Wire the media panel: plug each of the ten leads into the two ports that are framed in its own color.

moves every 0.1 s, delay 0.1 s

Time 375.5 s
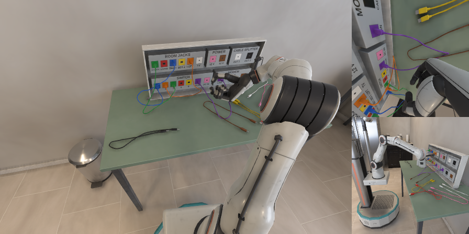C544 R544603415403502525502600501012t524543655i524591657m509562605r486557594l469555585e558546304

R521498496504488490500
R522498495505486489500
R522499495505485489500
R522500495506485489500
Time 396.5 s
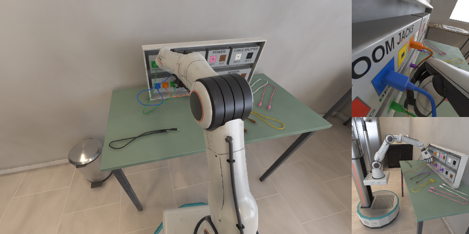C544 R510623440484591539597507524000t523552654i526580657m509564589r485562579l468560572e521545306

R494492498t506527485i506472482m500501498r500501498l500501499
R496494500t505523488i505476485m500501496r500501497l500501498
R499497502t504520490i504480488
Ri504479488m500500499r500500499l501500500
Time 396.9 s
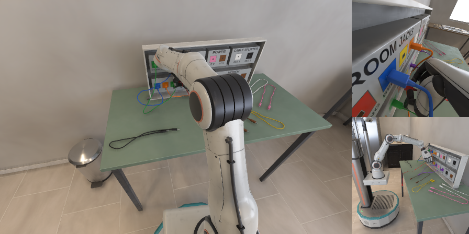C544 R508621440484591538597507524000t523551654i526580657m509565586r486562577l468561570e520545306

Rt505524488i505476485m500499502r500500501l501499501
Rt506527485i505473482m500499503l501499502
Rt506530483i505470479r500499501
Rt507532481i507468478
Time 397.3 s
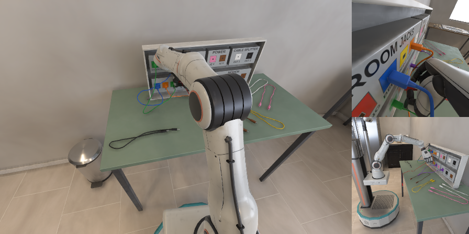C544 R508621440484591538597507524000t523551654i526580657m509564588r486562578l468560571e520545306

Rt507533480i507468476m500500501r500500501
R501499496502500500500i507467476
R503499491504500501500
R504499486505501501500t507531482i507469478r499500499
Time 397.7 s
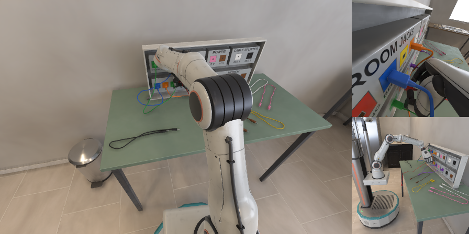C544 R508621439483590540597507524000t523552654i526580657m509564589r486562579l468560572e521544303

R505500485506501501500t506527485i506472482m500500499
R504500486506501501500t505524488i505476485m500501497r499501497l500501498
R504500486505501501500t504521490i504478487m500500498r500501498l501501499
R502500490503501501500t505524488i505476485m500499500r500500499l501500500
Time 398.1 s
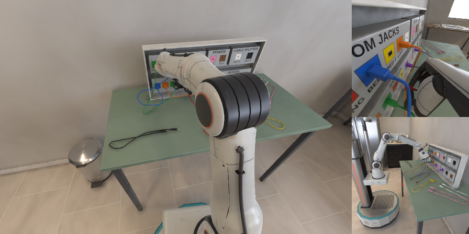C544 R510621434482586549597507524000t523551654i526580657m509565587r485562578l468560571e524539295

R501499495t504522489i504477486m500499501r500500501
Rm500500501
Rt504518491i503481489
Rt503516492i502483490
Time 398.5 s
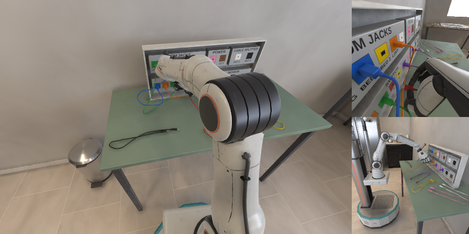C544 R510621433482585550597507523000t523551654i527580657m509564588r485562578l468560571e524539294

Rm500500501
R501500501500501500500r500499500
R499500505498503499500
R497501509495505499500
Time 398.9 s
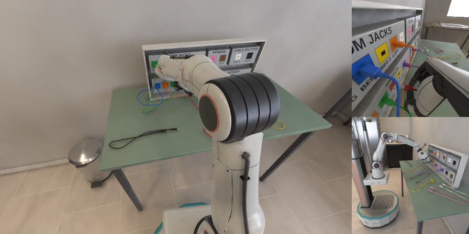C544 R510621433483585550597507522000t523551654i526580657m509564588r486562579l468560571e523540296

R496501511495506499500t504517492i504482490l501499501
R497501510495506498500t504520490i504480488
R497500508496505498500t504523488i504477485
R498500507497504499500t505527486i502474483
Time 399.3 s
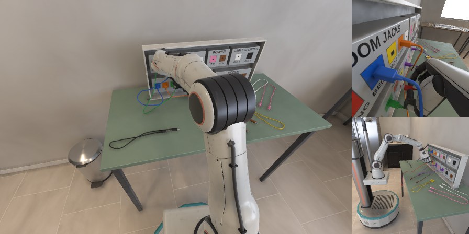C544 R509622437489589544599506513000t524551654i529580657m509564588r486561579l469559572e519546306

R499500506t505529483i504471480
R500500506t506530483i506470480
R500500504500500500500t506526486i506474483m500500499r500501499l500501499
R500499503t505522489i504477486m500501497r500502498l500501498
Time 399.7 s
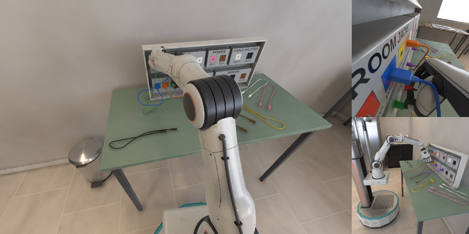C544 R508622440491590542599505510000t523551654i526580657m509564588r486561579l469559572e518548309

Rt504518491i503481489
Rt505521490i505478487m500500499l501500500
Rt505525487i503475484m500499502r500499501l501500501
Rt506528485i502472481l501500502
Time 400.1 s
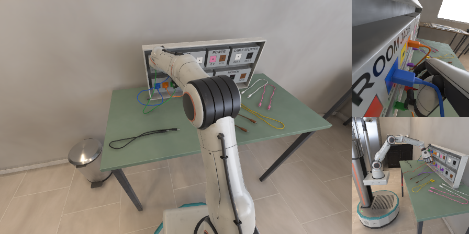C544 R508622441491590542599506510000t522551654i528580657m509565586r486563577l468560570e517548310

Rt506525487i505475484
hold
R501500498t507528485i506472481m500500501
Rt508531482i507469478
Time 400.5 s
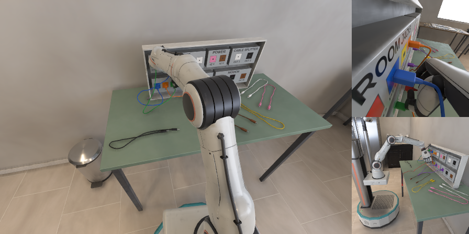C544 R508622441491590542599506510000t521551654i526580657m509564588r486562579l468560572e518548310

R503500498t508534480i508467476
R504500500t508532481i507468477
R503500501t507529484i506471480
R501499502t507525487i506474483m500501498r499501498l500500499
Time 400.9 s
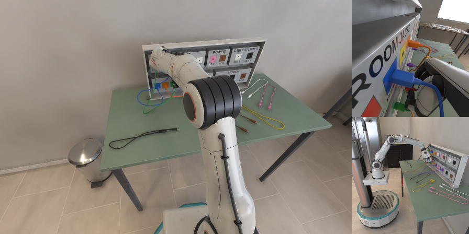C544 R509623441491590542599505510000t521552654i526580657m509564589r486562579l468560572e518548310

Rt506521489i504478486m500501497l500501498
Rm500500498l500500499
Rt507524487i505475484m500499501r500500501l501500501
R500499501t508528485i505472481
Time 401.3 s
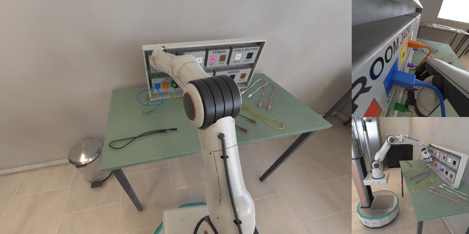C544 R509623441491590542599506510000t521552654i528580657m509565586r485562577l468560570e518548310

Rt508531482i505469478l501499501
Rt509532481i507468477m500500501l501499501
R501499499t509533480i508467476r500499500
R501499497
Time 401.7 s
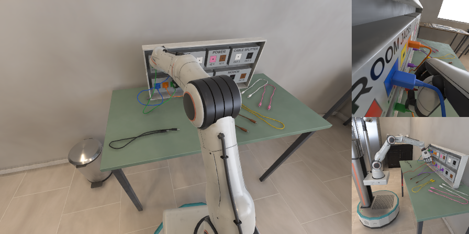C544 R509623441491590542599506511000t520552654i526580657m509564588r486562579l468559572e518548310

R501498497
R501495498t508530483i507469479r500501499l501501500
R501494500t508526486i506473482m500501497r500502497l500501498
R500496501t507522489i505476486
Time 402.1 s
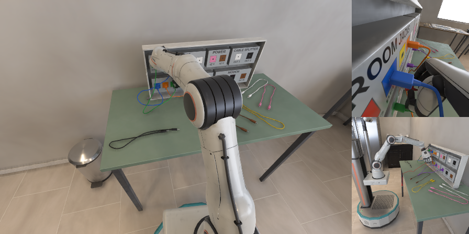C544 R509622440491590542599505510000t520552654i526580657m509564588r486562579l469560572e518548309

R500499501t506518491i504480488l500501498
Rt505516493i503482490m500500501r499500500l501500500
hold
Rm500499502r500500501l501499502
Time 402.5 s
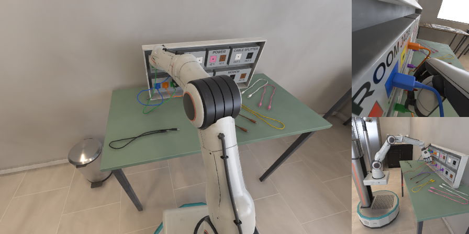C544 R509621441491590542599505510000t521551654i526580657m509565586r486562577l468561570e518548310

R501499500r500499501
Rm500499501r500499501
Rt506518492i504481489m500500501
R501499499t506522489i504478486
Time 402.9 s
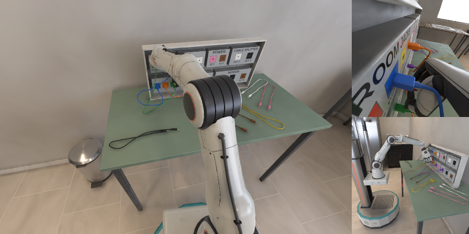C544 R509621441491590542599505510000t521551654i526580657m509564588r486561579l468560571e518548310

R501500498t507525487i506475484
R501503498
R500506499t506521490i504478487m500501498r500501499l500500499
R500505500t505517492i504482490m500500499
